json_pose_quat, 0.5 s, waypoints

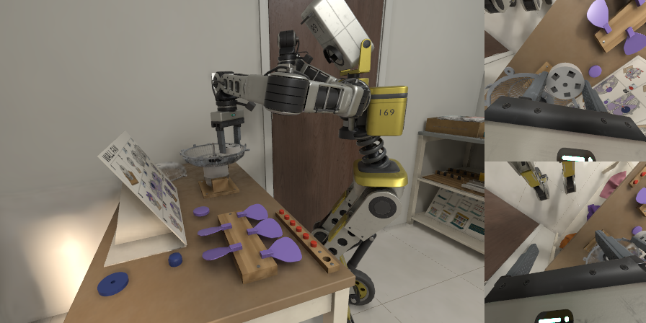R 275 48 342, 0 0 -100, 0 100 0, 110. L 408 320 199, 0 0 -100, 27 96 0, 65. Base. Camera 54 1016 371, 39 -88 -28, -92 -39 -6
{"right": {"position": [0.275, 0.048, 0.342], "rotation": [0.000, 0.000, 1.000, 0.000], "gripper": 0.110}, "left": {"position": [0.408, 0.320, 0.199], "rotation": [0.000, 0.137, 0.991, -0.001], "gripper": 0.065}, "base": [0.000, 0.000, 0.000]}

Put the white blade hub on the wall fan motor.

{"right": {"position": [0.275, 0.048, 0.343]}, "left": {"position": [0.529, 0.226, 0.217], "rotation": [-0.001, 0.005, 1.000, -0.001], "gripper": 0.055}}
